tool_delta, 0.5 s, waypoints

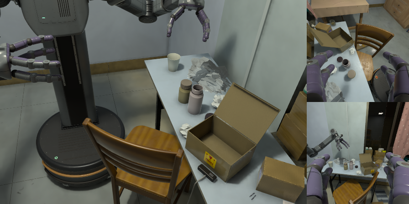R -292 466 743, 93 7 36, 37 -5 -93, 151, tips 22 -87 176, 22 87 176, -22 87 176, -22 -87 176. L 165 571 1119, -11 73 -67, -99 -7 9, 139, tips 22 79 176, 22 -79 176, -22 -79 176, -22 79 176. Camera 957, 2 65 76, 100 -3 0

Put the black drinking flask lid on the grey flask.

L474515516509500458468t500487500i500521500m500521500r500479500
